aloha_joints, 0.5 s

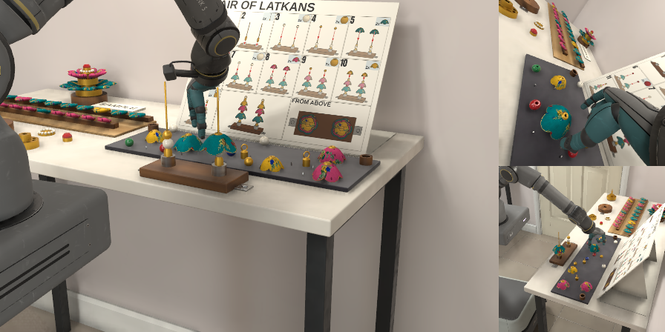R joints 28 48 25 84 24 27 -71, 606 -8 47, 2 1 -100, 80 59 2, 41, tips 13 2 105, 12 76 106, 5 36 62. Torso joints 464. Camera -422 -512 344, 88 35 -31, 36 -93 0
[0.483, 0.846, 0.430, 1.461, 0.426, 0.475, -1.237, 0.51, 0.013, 0.002, 0.105, 0.012, 0.076, 0.106, 0.005, 0.036, 0.062, 0.464]

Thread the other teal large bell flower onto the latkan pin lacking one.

[0.488, 0.849, 0.451, 1.528, 0.440, 0.400, -1.252, 0.51, 0.013, 0.002, 0.105, 0.012, 0.076, 0.106, 0.005, 0.036, 0.062, 0.464]
